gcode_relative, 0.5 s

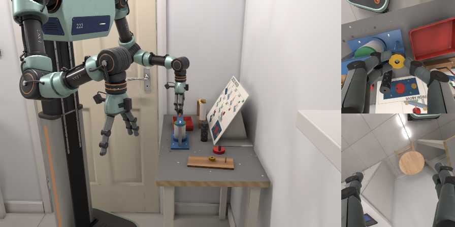R 493 -346 293, 0 0 -100, 0 100 0, 126, tips 0 -75 146, 12 74 147, -12 74 147. L 354 369 151, 0 0 -100, -18 98 0, 18, tips 0 18 144, 12 -19 146, -12 -16 145. Base. Camera 1002 -1008 672, -43 84 -34, 89 46 0

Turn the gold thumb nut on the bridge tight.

T2 G91 G1 X2.2 Y-1.3 Z-0.1 A0.2 B0.2 C-59.4 S2.5
